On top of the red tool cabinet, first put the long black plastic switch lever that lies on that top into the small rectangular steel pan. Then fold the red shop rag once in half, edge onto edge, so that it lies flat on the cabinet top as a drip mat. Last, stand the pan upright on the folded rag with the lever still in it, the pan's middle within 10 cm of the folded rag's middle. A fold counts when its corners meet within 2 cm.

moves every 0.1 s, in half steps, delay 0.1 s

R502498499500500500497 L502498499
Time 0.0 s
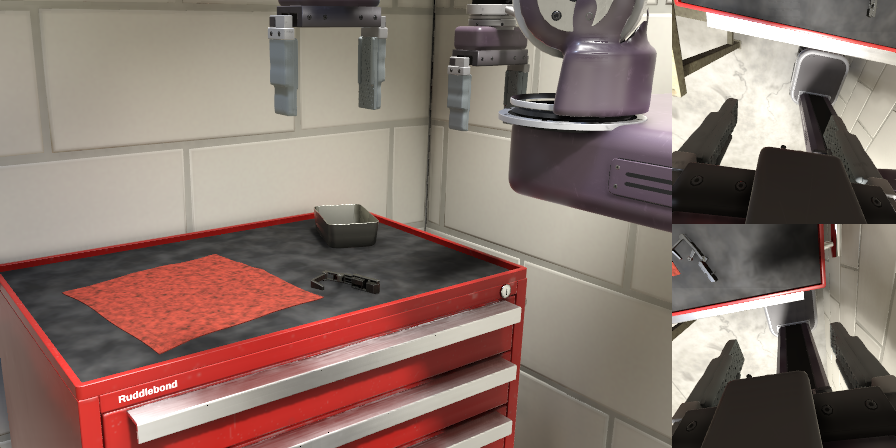C515 R552537506500600499581500558094e597429488 L499524442501600500581500558094e544417424

R492508497501498502500
R476526495504494505492
R452550490508488510500
R428572484511484515492
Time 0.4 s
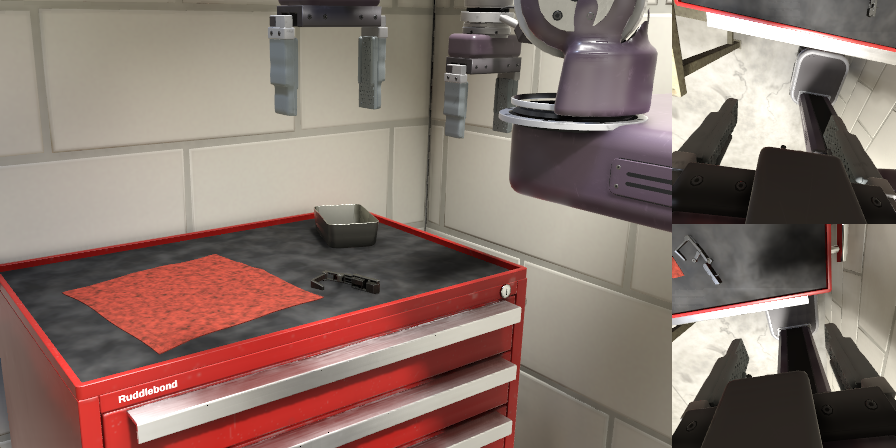C515 R549541505498600501580500561083e594431488 L499524442501600500581500558094e543417424

R410588481511480517500
R403594480514478518493
R402594478515476520500
R408590478515478520497
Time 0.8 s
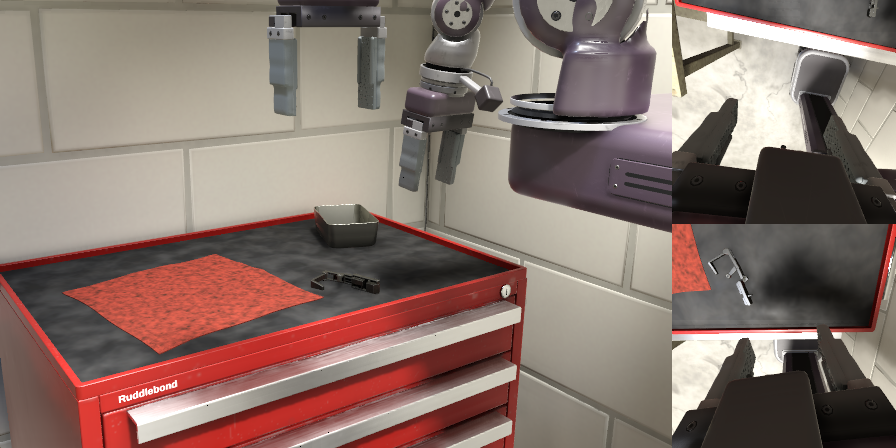C515 R530559501487599510570502572068e579444487 L499524442501600500581500558094e544417424

R425574481512482519500
R447552487508486514500
R471528493504492509500
R490508496
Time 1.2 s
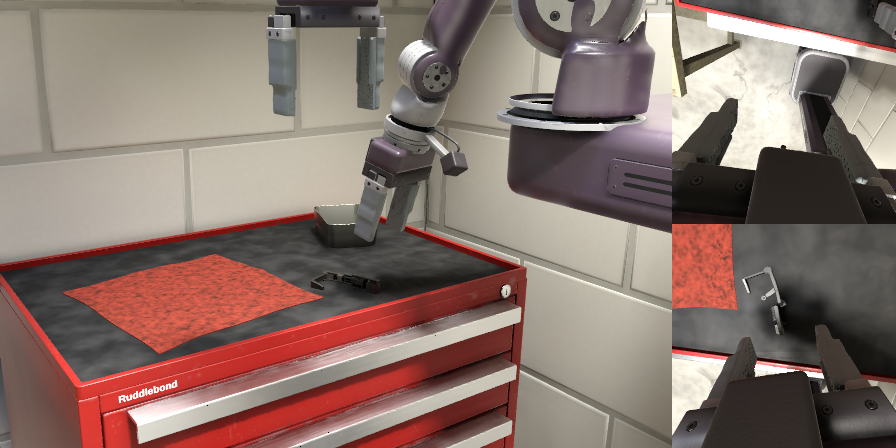C515 R515574498476596514560503580065e568460484 L499524442501600500581500558094e544417424

R499498498 L504498500
hold
hold
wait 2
R504496500
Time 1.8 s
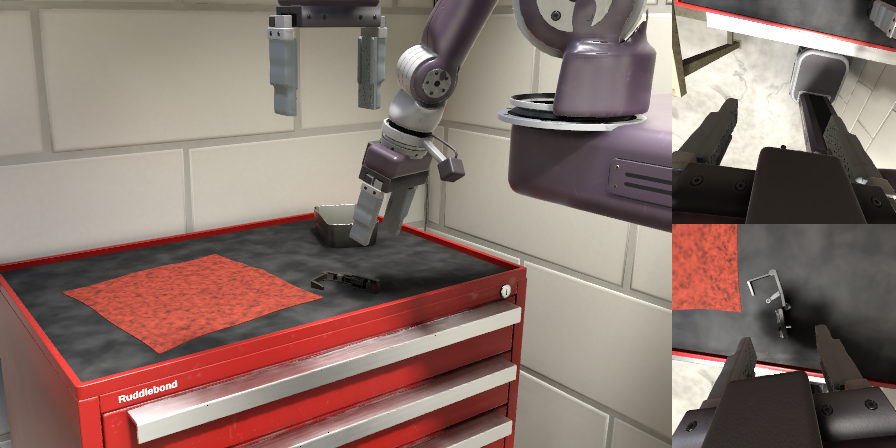C515 R514574498475596515560503580065e568461483 L499524442501600500581500558094e544417424

hold
hold
R503502501500500500490
R497520503
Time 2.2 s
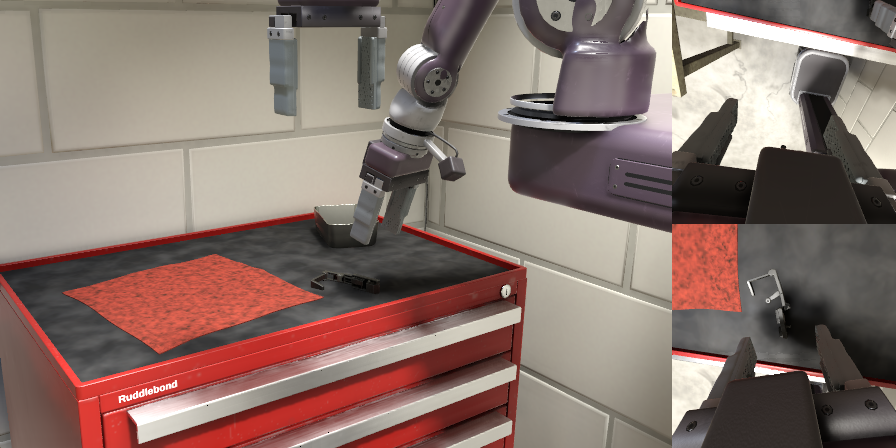C515 R515574498475596515560504580064e568461483 L499524442501600500581500558094e544417424

R492540506501500502487
R489558509
R488564512
R491556510500500500500
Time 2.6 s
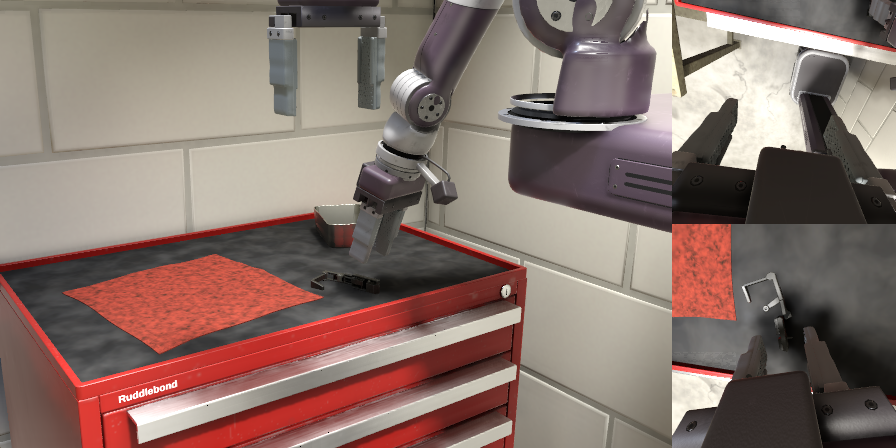C515 R512584499475596515560503580042e565468484 L499524442501600500581500558094e544417424

R492544508
R495532504
R498522501
R500510500
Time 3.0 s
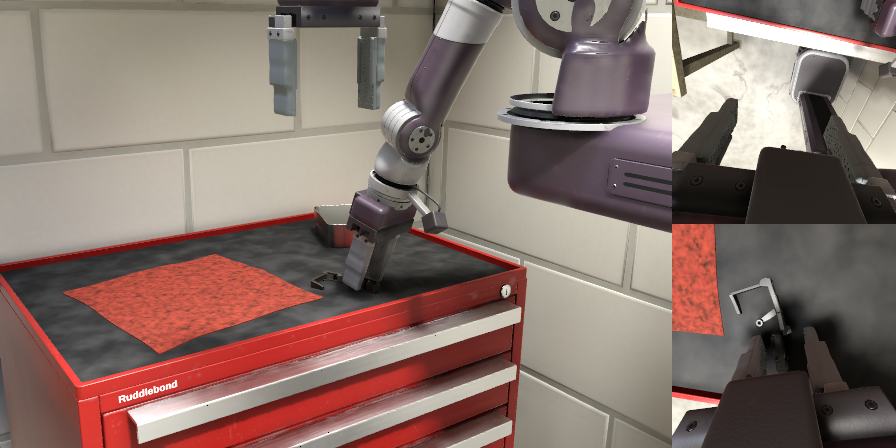C515 R510593501475596515560503580042e562478486 L499524443501600500581500558094e544417424

hold
hold
hold
R499498503
R497498503500500500496
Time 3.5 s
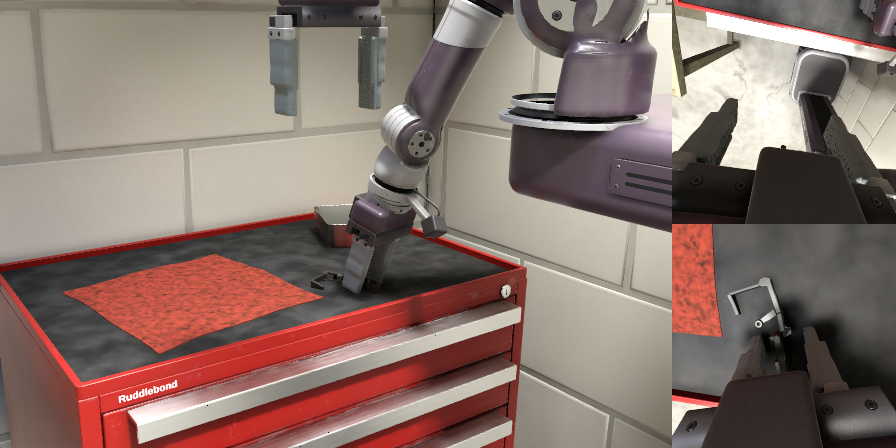C515 R510593501475596515560503580042e562480486 L499524442501600500582500558094e543417424

hold
R502498499501498502496
hold
R502498499500500500496
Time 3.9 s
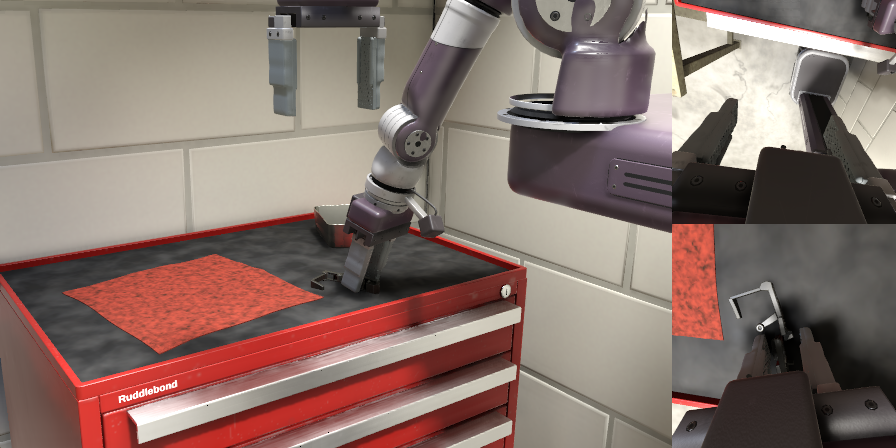C515 R509593501475596515560503580034e561480486 L499524442501600500581500558094e544417424

hold
R502498499500500500496
R504498500
R504498500498500501496
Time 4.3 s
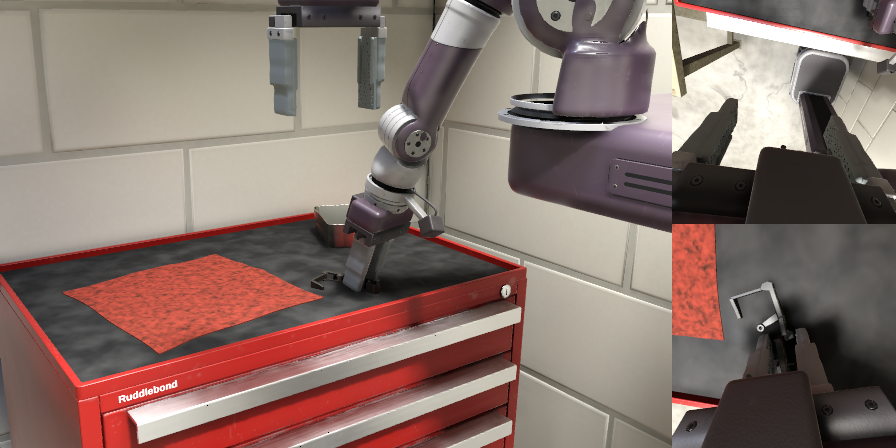C515 R509593501475596515560503580026e561480486 L499524442501600500581500558094e544417424

hold
R502498499500500500496
hold
R502494499501500502496
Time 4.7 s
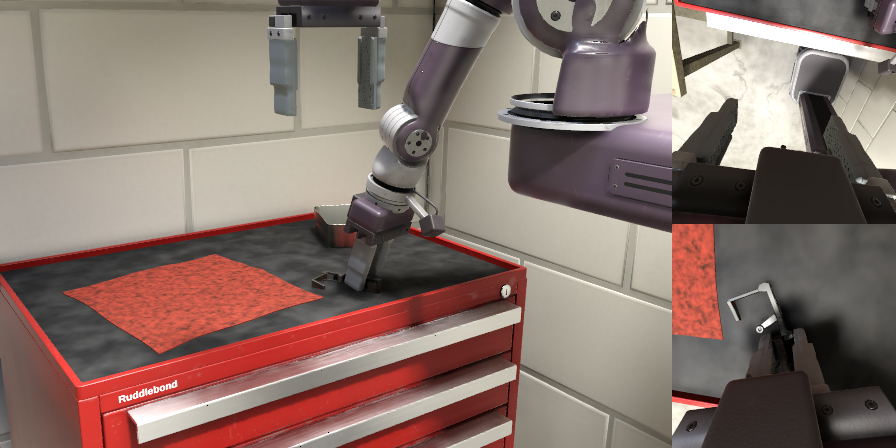C515 R510593501475596514560504580022e561480486 L499524442501600500581500558094e544417424

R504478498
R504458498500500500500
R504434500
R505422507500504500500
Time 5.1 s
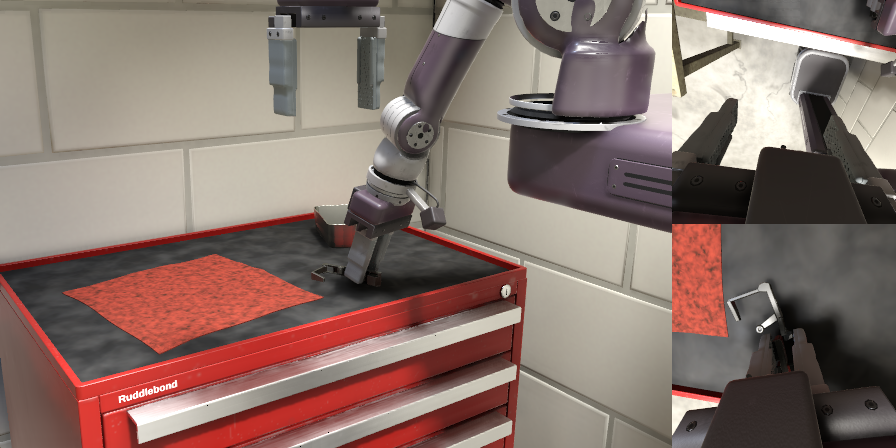C515 R510589501474596515560504580021e562476486 L499524442501600500581499558094e544417424

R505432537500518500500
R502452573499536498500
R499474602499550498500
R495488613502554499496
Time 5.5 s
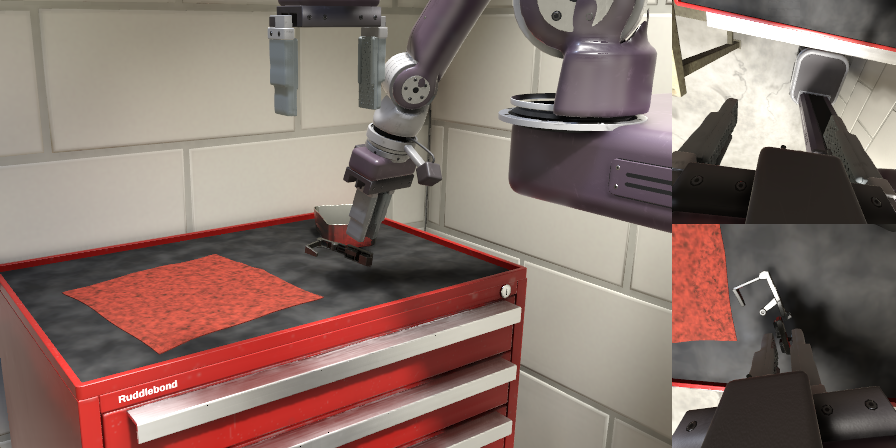C515 R510576509476596517570504572018e565466489 L499524442501600500581499558094e544417424

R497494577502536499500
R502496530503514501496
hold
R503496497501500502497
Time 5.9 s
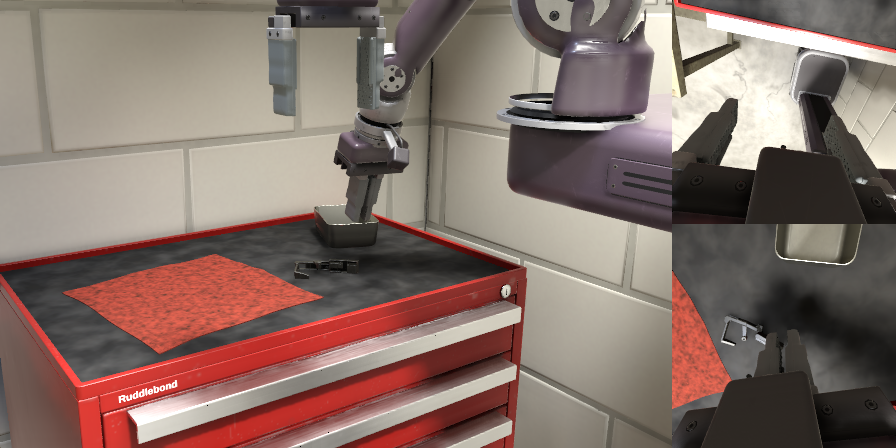C515 R509575524482596523586503552009e565469496 L499524443501600500581500558094e544417424

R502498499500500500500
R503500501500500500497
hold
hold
